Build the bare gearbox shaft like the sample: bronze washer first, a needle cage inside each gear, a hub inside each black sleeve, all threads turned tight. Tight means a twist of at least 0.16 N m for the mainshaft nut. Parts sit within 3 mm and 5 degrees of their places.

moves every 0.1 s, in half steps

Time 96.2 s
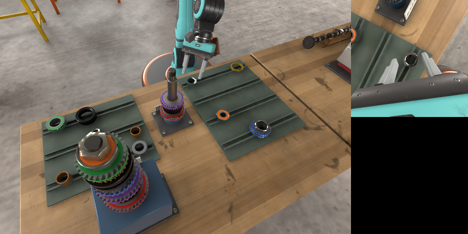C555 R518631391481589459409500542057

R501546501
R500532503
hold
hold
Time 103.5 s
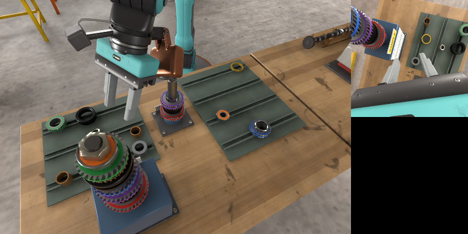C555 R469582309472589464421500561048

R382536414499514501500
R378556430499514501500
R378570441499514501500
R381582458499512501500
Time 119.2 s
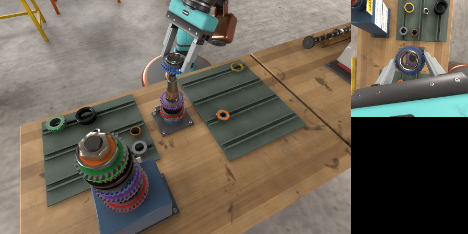C555 R499581348466589470435501576067

hold
R500496503
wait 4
R504494504
hold
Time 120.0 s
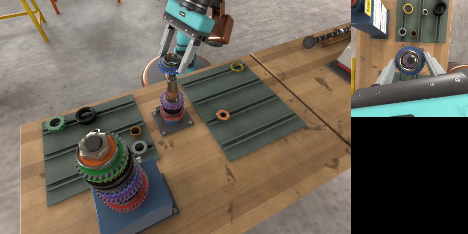C555 R499581348465589470435500576067

hold
hold
hold
R503514503
R503532503500500503500
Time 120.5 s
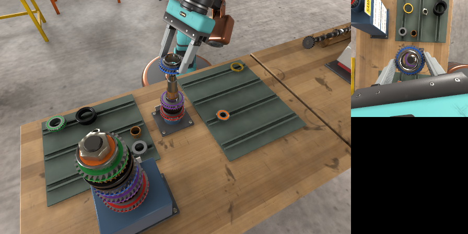C555 R499582348465589470436501576067

R503550503
R501558504
R501564504
R500568503
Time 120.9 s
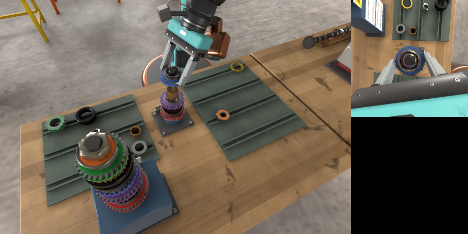C555 R499593348464589470436500576067

R500566503
R501558504
R501546504
R501538504
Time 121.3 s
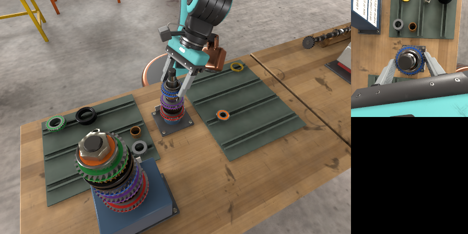C555 R499603348464589470435500576067

R500534503
R500528503
R500516503
hold
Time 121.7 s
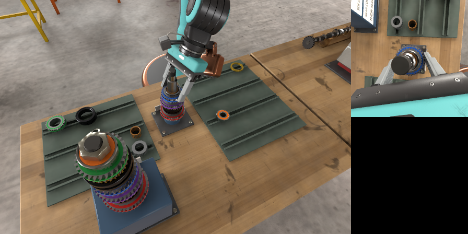C555 R499609349464588470435500576067

hold
hold
R501500501501500499516
hold
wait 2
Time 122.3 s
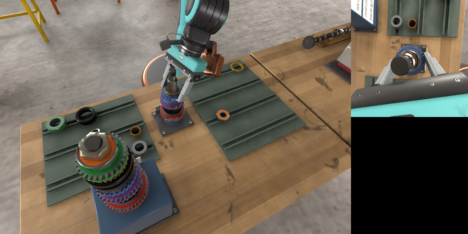C555 R499609349465589470436500576070

hold
hold
R510490513499502501500
R527478527500506500500
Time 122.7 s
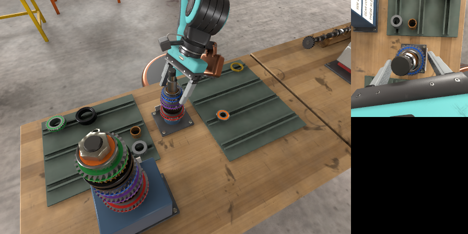C555 R499609349465589471436500577083

R550466549500518500500
R569456572501534499500
R586458589501552499492
R598462603501566496500
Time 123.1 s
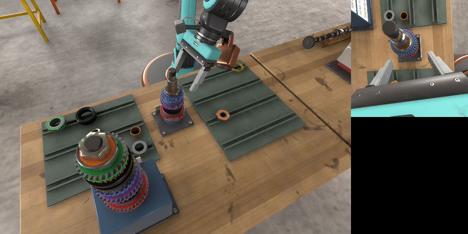C555 R510603359461589477450500586079

R604474609503576494492
R605484610503582494493
R604498609503584494500
R602510604500584494500
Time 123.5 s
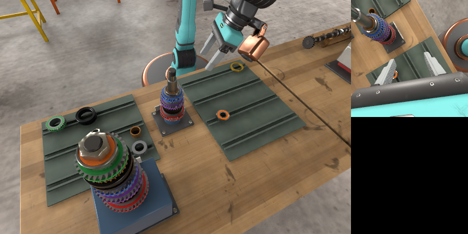C555 R528600377457590497494500600068

R601520603500584494500
R599528602500584494500
R599538599500584494500
R601548600499584493500
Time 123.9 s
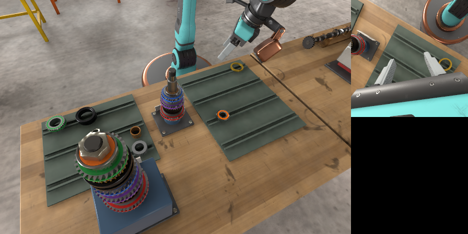C555 R545604395463592516543501590068

R601562600499582493500
R601572600499580493500
R591580590499570496500
R577580576499556496500
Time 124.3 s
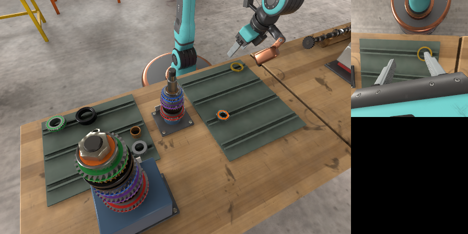C555 R560614409475593528576501564068

R554568554500538497500
R531546531
R513524513
R503510506499502499500
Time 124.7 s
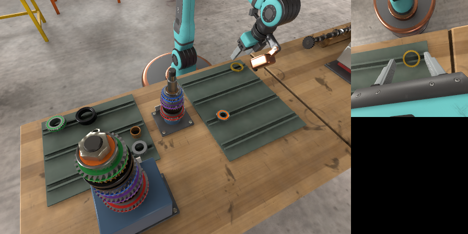C555 R569625418483593532588500547068

hold
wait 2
R500498500
hold
hold
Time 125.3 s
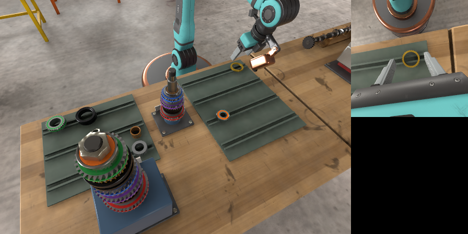C555 R570626418483593532589500546068

R497498500
hold
hold
hold
R499518501
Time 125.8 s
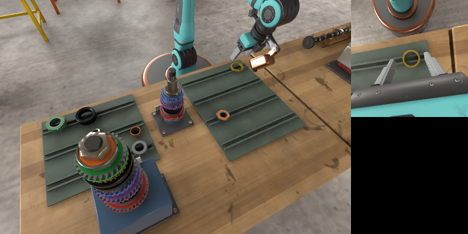C555 R569626418483593532589500546068

R496540501
R496556501
R497558503
R499544501
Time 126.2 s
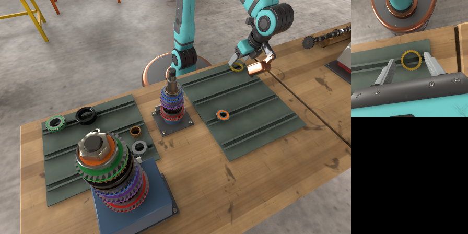C555 R569634418483593532589500546068

R499532501
hold
R499506501
hold
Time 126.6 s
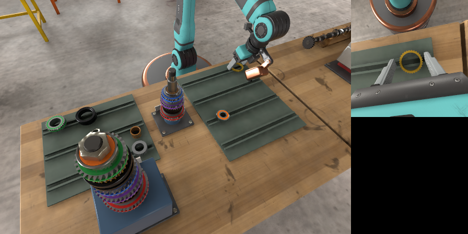C555 R569639418483593532589500546068

hold
hold
R500498503500500500495
hold
R500498503500500500495
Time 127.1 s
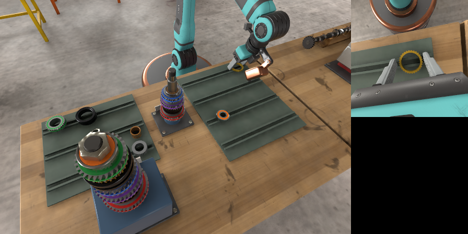C555 R569639418483593532589500546063

R500498500500500500495
R500498500500500500495
R499498501500500500495
R499498501500500500495
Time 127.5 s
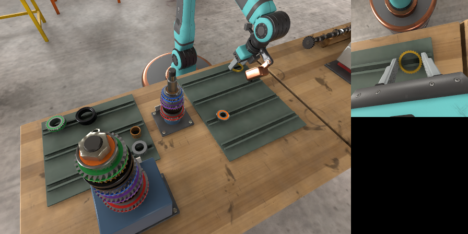C555 R569639418483593532589500546055

hold
R499494501500500500495
R497472500500502500500
R493446496499508499500
R482414484499522499500
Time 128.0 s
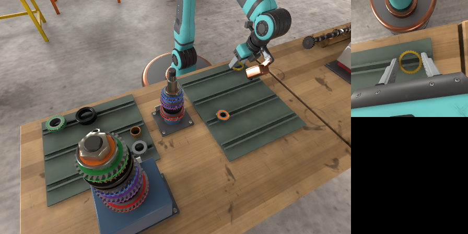C555 R569635418484593532589500545055

R469394475500538500500
R453384456503552500500
R440382444503564500500
R429390429501572501500
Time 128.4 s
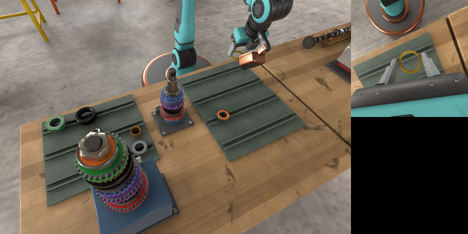C555 R562616411494593536598499519055

R422396422501578501500
R421408418501580501500
R419416414500580500500
R418426413500582500500
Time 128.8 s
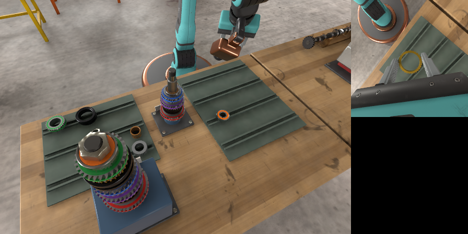C555 R550601399509593536597500477055

R416432408500582500500
R413438405501582501500
R411442403501580501500
R405446400500580500500
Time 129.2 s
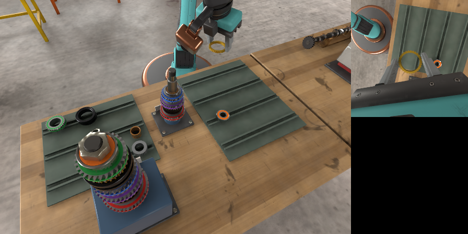C555 R534589380526593526570500429055

R399452397500580500500
R395460396500576500500
R394468397500570500500
R399482406500558500500
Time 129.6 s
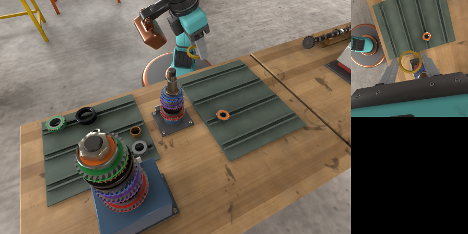C555 R518582364535593514535500406055

R409492421500546500500
R433502442499528501500
R456504462499514501500
R479504482
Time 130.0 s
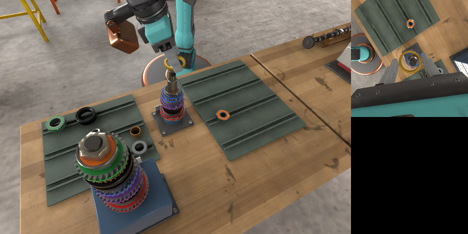C555 R502581350537593504510500400055

hold
hold
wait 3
R501496504
R503496506
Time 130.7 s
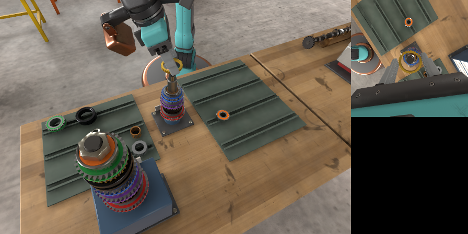C555 R501582349537593504509500400055

hold
hold
hold
R501514504499502499500
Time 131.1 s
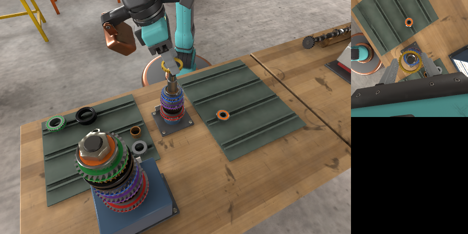C555 R501581349537593504509500400055

R501530504
R500546506
R501552504
R500560503500500500500
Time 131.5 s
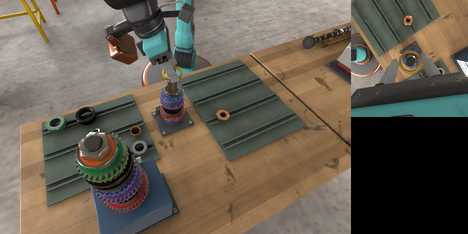C555 R501590349538592503508500400055

R501564504
R500564503
R500558503500500500500
R501546501
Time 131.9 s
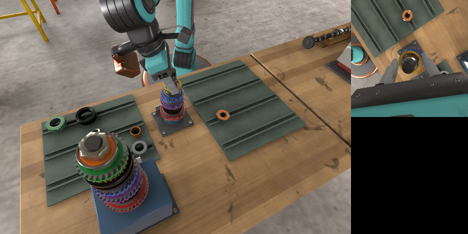C555 R501601349538592503509500400055

R503534503
R503518503
hold
hold
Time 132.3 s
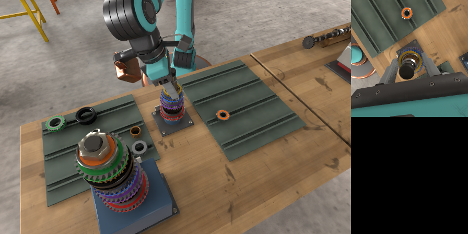C555 R501605349538592503509500400055

R500500503500500500516
hold
hold
hold
R500494503
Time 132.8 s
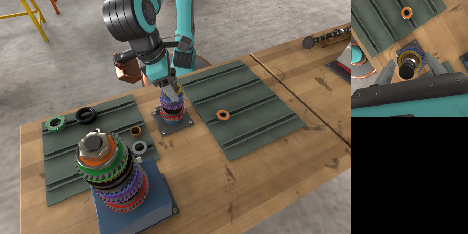C555 R501605349538592503509500400071

R487488499
R473482490500502500500
R448480468500508500500
R429486444499518501495
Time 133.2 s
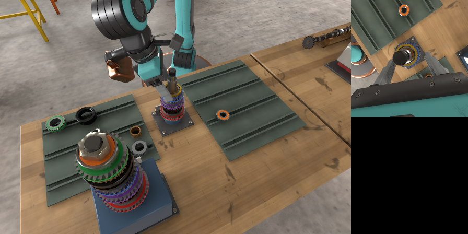C555 R495603346538592502506500400071

R414504414500528503500
R409526396500536503497
R418556384500542503500
R432580387500542503500
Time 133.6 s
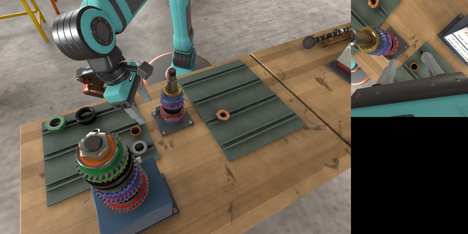C555 R480608328537593495484500401063

R456590411500536503500
R474588438499526501500
R487568468
R494548486499506501500
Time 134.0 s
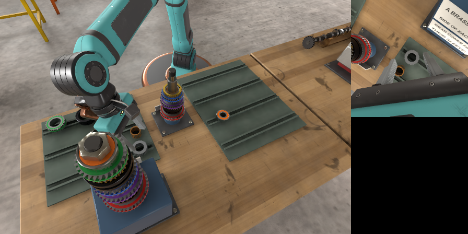C555 R475622317535593490471500404063

R500524497
R501510501
hold
hold
hold
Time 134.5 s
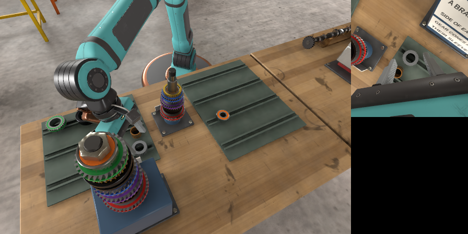C555 R474626316534593489470500405063

R501516504
R503536506
R503554506
R501554504
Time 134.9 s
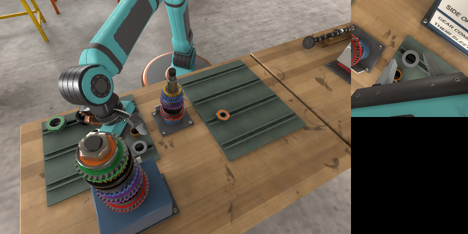C555 R475631317534593489470500405063

R501544504
R500530503
hold
R501504501
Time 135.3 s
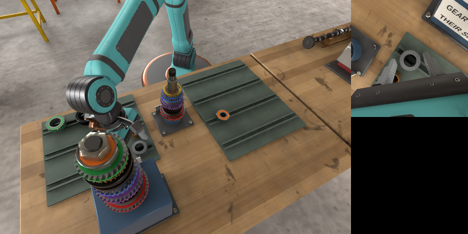C555 R475638317535593489470500405063

hold
hold
R501496501500500500492
hold
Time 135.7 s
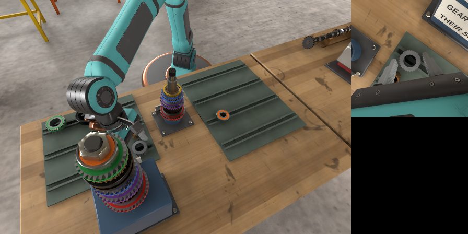C555 R475638317534593489470500405055

R500496503500500500492
R500496503500500500492
R500496503499500501492
R503496503499500501492
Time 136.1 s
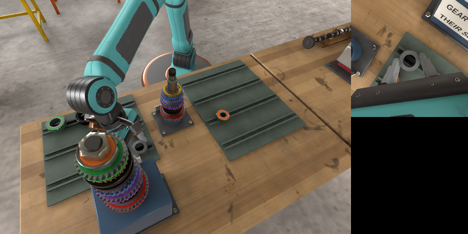C555 R475638317534593489470500405048

hold
R501496501500500500492
R501484504
R501460504
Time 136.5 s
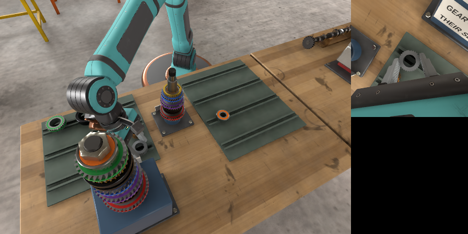C555 R475637317534593489470500405047

R507428510
R513398516
R520378523500498500500
R524364530
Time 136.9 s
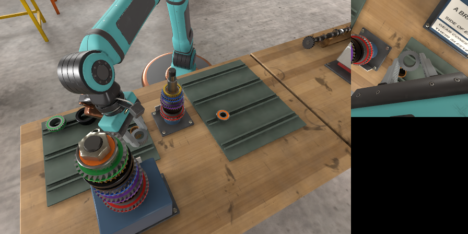C555 R477620319534593489470500404047

R527362538499496499500
R528362545
R535366555499496499500
R545374565
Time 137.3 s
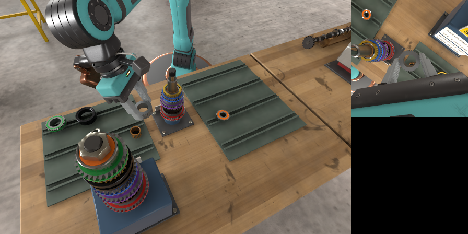C555 R481600326534593489472499404047

R557386576501496499500
R568402588
R572428589
R570456580499498499500
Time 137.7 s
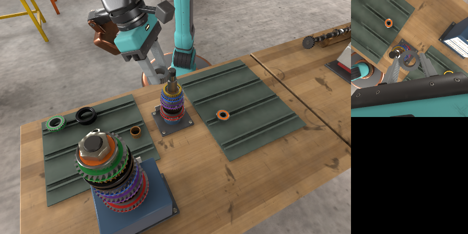C555 R492582340535593490473500404047

R555480563
R535496544
R521500527
hold
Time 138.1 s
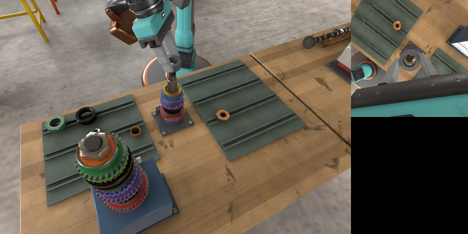C555 R500581348535593490474499403047

hold
hold
R500512506500500497500
R500528506500500494500
R500542506
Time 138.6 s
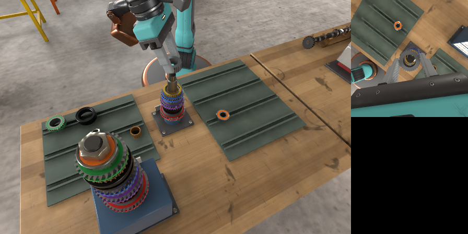C555 R500583349537592490474500403047

R500546503
R501544504
R501540504
R501536504
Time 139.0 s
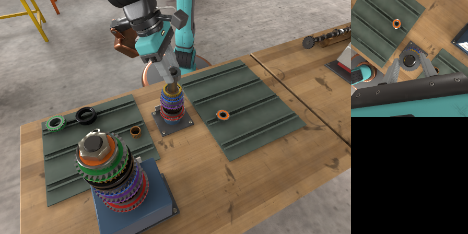C555 R500591349538592490474500403047

R500536503
R501542504
R501542504
R500536506
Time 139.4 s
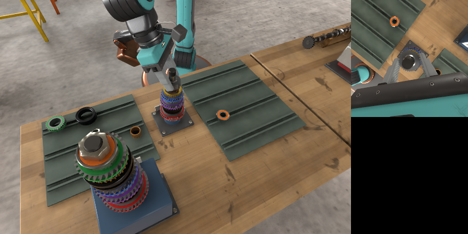C555 R500598349538592490474500403047

R500526506
R500516506
hold
hold
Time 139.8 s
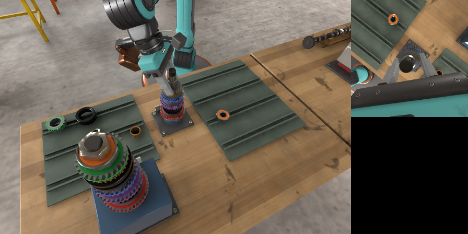C555 R500602349538592490474500403047

R501502504500498500516
hold
hold
hold
R497494503
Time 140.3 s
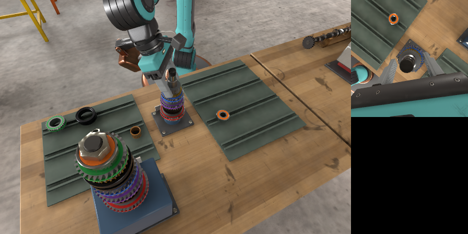C555 R500603349538592490475500403063

R479486507
R455476511
R419472513500502500500
R391478513501502501518
